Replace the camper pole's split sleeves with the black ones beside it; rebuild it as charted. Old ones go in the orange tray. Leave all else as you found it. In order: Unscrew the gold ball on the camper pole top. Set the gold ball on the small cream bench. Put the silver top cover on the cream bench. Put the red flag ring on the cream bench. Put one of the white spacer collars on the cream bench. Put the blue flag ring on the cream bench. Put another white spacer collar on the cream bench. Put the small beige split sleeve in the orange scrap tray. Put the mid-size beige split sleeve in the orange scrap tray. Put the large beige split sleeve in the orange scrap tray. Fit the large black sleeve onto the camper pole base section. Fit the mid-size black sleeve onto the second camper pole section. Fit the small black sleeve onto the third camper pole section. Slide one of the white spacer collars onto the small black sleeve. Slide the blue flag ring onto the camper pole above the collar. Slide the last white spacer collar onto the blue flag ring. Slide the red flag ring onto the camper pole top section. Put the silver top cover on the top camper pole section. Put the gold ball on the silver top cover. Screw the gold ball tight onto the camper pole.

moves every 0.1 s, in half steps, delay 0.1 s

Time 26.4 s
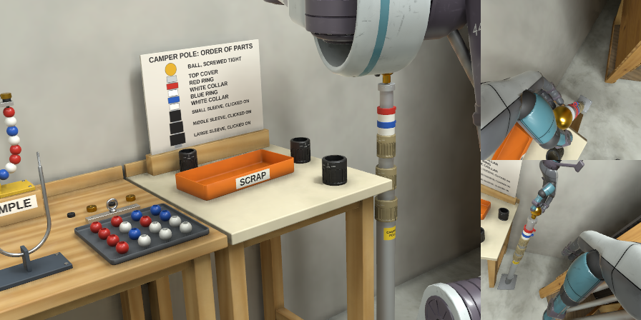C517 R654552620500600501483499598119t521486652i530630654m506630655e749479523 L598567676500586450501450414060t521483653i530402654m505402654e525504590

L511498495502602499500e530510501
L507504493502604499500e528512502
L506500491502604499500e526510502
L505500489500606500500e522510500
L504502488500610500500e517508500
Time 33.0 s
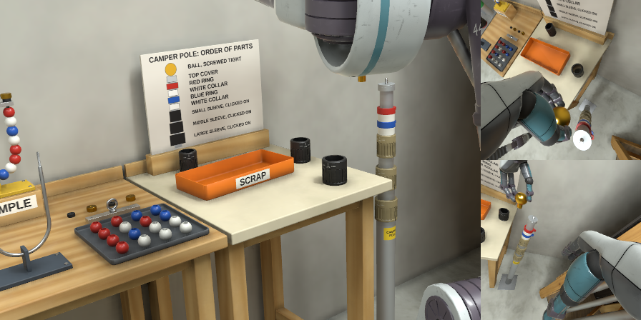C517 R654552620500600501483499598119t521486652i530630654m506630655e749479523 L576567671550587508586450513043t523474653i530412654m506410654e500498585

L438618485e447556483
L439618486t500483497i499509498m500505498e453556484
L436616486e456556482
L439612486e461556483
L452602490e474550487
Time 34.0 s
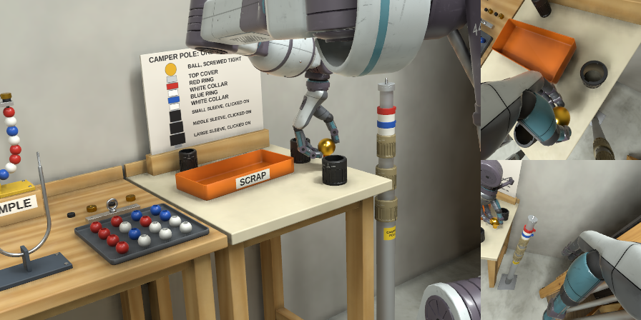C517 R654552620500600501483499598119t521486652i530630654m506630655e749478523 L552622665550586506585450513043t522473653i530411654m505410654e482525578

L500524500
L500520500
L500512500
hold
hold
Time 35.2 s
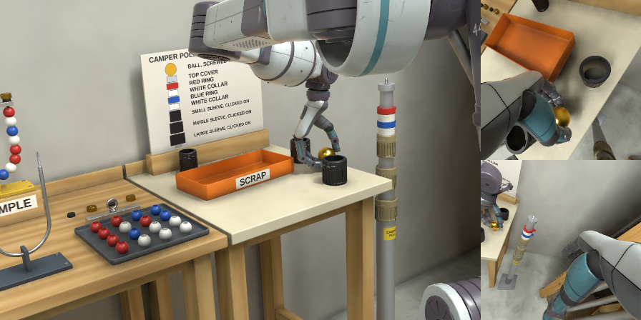C517 R654552620500600501483499598119t521486652i530630654m506630655e749479523 L552627665550586507586450513046t522476653i530410654m505408654e483529578

Lt500510500i500490500m500492500
Lt500507500i500492500
L500496500m501497500
L500476500
L500454500
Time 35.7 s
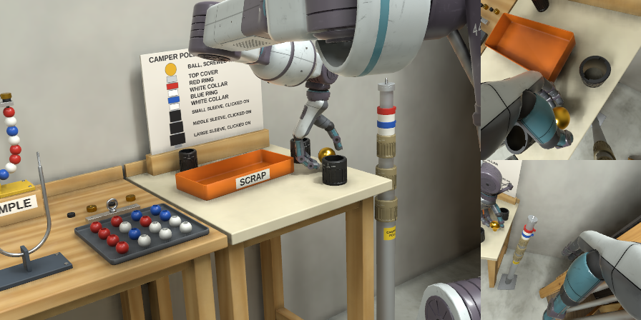C517 R654552620500600501483499598119t521486652i530630654m506630655e749479523 L552627665550586507586450513063t522484653i530401654m505400654e483529578

L503438500501502502500e491462501
L510432500502506503500t500499500e498456504
L527424503503516508500e512452511
L545420508505528514500e531448517
L566414510507542520500e552438525
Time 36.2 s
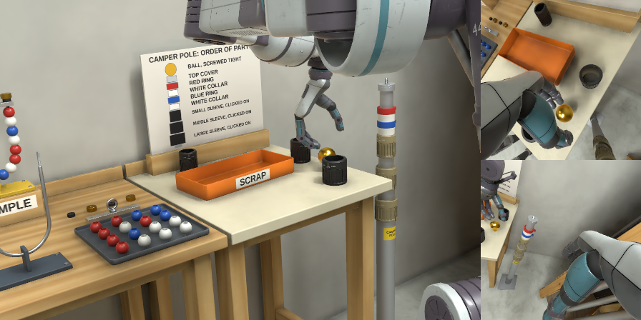C517 R654552620500600501483499598119t521486652i530630654m506630655e749478523 L554610666547588506588452507063t522483653i530400654m506400654e482519578

L580406513510550525500e564430526
L586404511512554528500e570428524
L587404510512556528500e573428520
L586404508511554526500e572428516
L583406508511554526500e570430510
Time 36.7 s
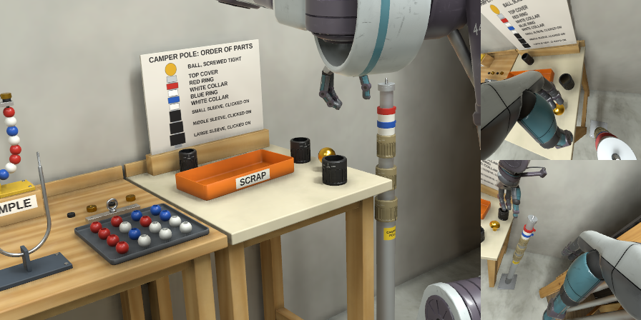C517 R654552620500600501483499598119t521486652i530630654m506630655e749478523 L574585668526596497589475461062t522483653i530400654m506400654e499500585

L579410508511552526500e564436504
L572418509510546522500e556442500
L554442504509534516500
L535458505507522510500
L517482503503512505500
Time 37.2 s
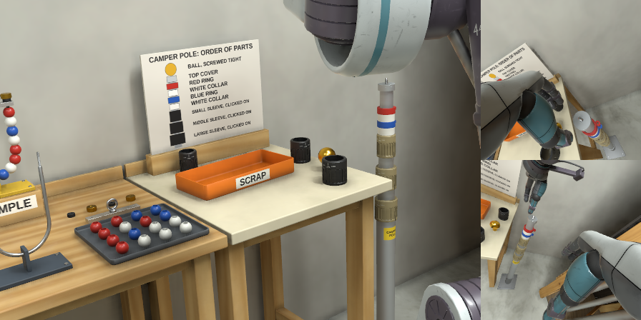C517 R655552620500600501483499598119t521486652i530630654m506630655e749478523 L593562671502600499566498425062t522483653i530400654m506400654e515484586

hold
hold
hold
L506514505
L512532511
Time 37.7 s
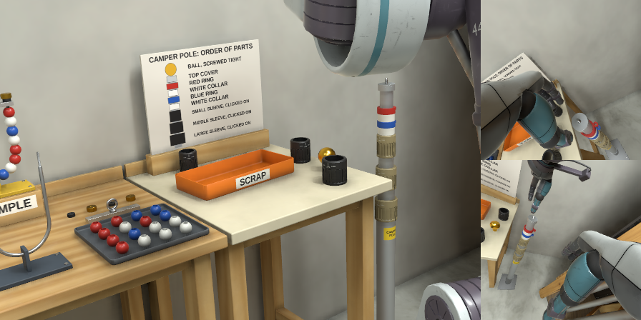C517 R654552620500600501483499598119t521486652i530630654m506630655e749478523 L594560671500600500562500422062t522483653i530400654m506400654e517483586

L516548516
L516552516e523528508
L510554510e519524506
L503548505t500498500i500502500m500501500
L502540499t500495500i500505500m500505500
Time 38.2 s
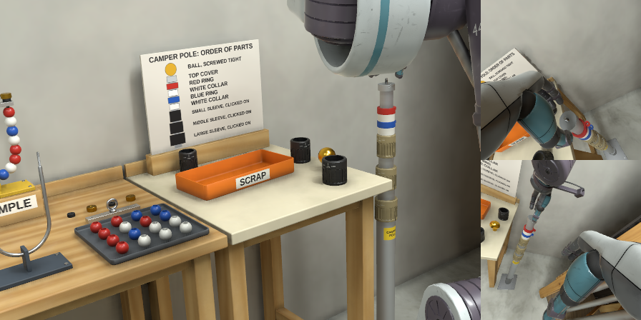C517 R654552620500600501483499598119t521486652i530630654m506630655e749479523 L598572675500600500562500422062t522483653i530400654m506400654e522490588

L499536496t500492500i500508500m500508500
L500520500t499489500i500510500m500510500
Lt499489500i500511500m500511500
Lt500500499i500501500m499500500
Lt501497499i500502500m500499500
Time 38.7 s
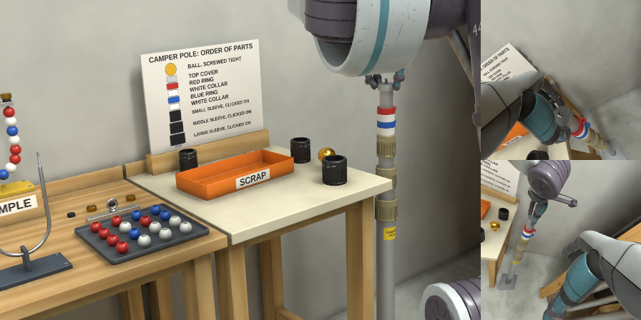C517 R654552620500600501483499598119t521486652i530630654m506630655e749478523 L598579675500600500562500422042t521473654i530410655m506411654e523494589

Lt502490498i500505499m500500499
Lt501488498i499508498m500503499
Lt501487498i499510498m500505499
Li499511498m500505499
hold
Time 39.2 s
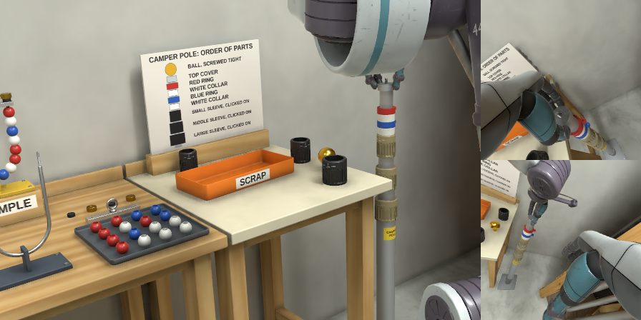C517 R654552620500600501483499598119t521486652i530630654m506630655e749478523 L598579675500600500562500422040t521472653i530411654m506411654e523494589

Li500510498
L500496500t501487497
L500478500
L498456501e497472495
L494444502e494466495
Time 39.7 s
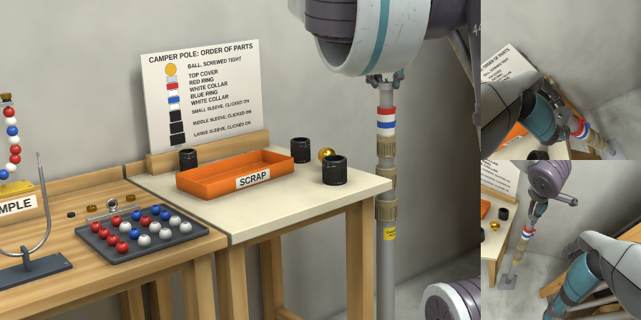C517 R654552620500600501483499598119t521486652i530630654m506630655e749479523 L598577675500600500562500422040t521472653i530411654m506412654e523494589

L483444504e485470493
L458460517e471480493
L430478532e455488492
L404512540e441508492
L392536544e437522493
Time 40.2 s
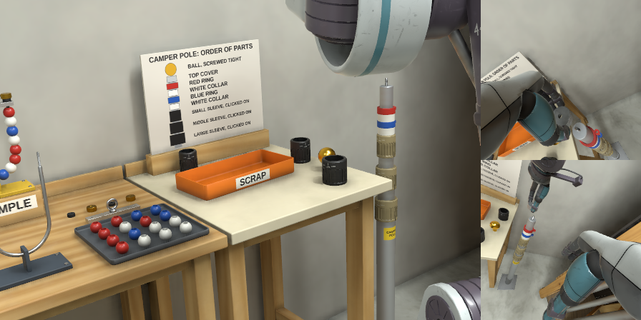C517 R655552620500600501483499598119t521486652i530630654m506630655e749479523 L589566678500600500562500422040t521472653i530411654m506412654e516487587

L392558544e442534494
L398572542e449544497
L402574541e456546496
L403578539e461548496
L402574541e467546494
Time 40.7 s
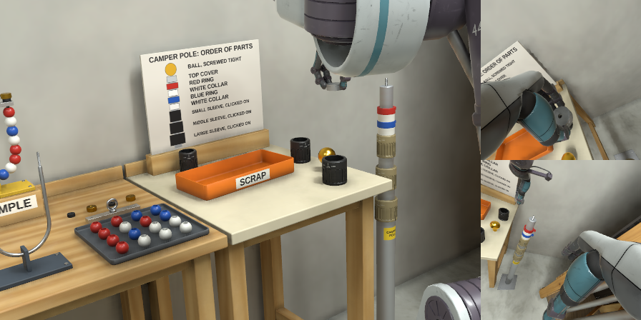C517 R654552620500600501483499598119t521486652i530630654m506630655e749479523 L561582689500600499562499422040t521472653i530411654m506412654e502497585

L401578540t502487498e471552493
L401578540e475554496
L402576541e479554495
L404578540e488558496
L404576540e497558495
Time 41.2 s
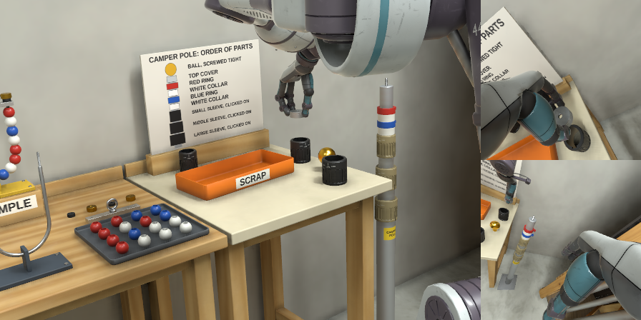C517 R654552620500600501483499598119t521486652i530630654m506630655e749479523 L533602700500600499562499422040t521472653i530411654m506412654e495511584

L418576533
L438576523
L463574516
L481570511
L493556505
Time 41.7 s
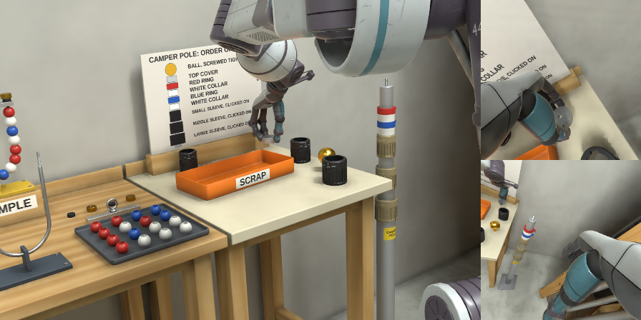C517 R654552620500600501483499598119t521486652i530630654m506630655e749479523 L514623708501600499562499422040t521472653i530411654m506412654e497528583

L500540500e518522502
L503526500
L503518500
L502512499
hold
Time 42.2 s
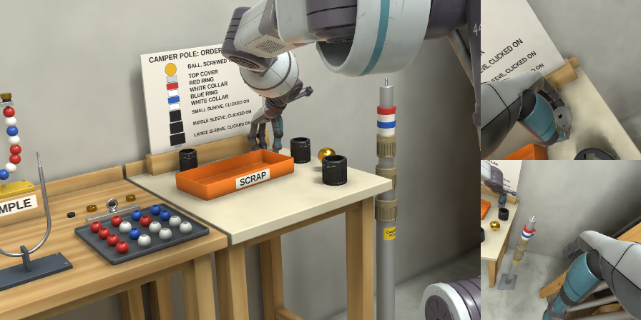C517 R654552620500600501483499598119t521486652i530630654m506630655e749478523 L513633708500600499562499422040t521472653i530411654m506412654e502535584

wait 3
L500504500t501493499i500505499m500501500
Lt500501500i500501500m500501500
L500504500i500499500m500499500
Lm500499500
Lt500501500i500499500m500498500
L500500500i500498500m500498500
L500480500t500505500i500494500m500495500
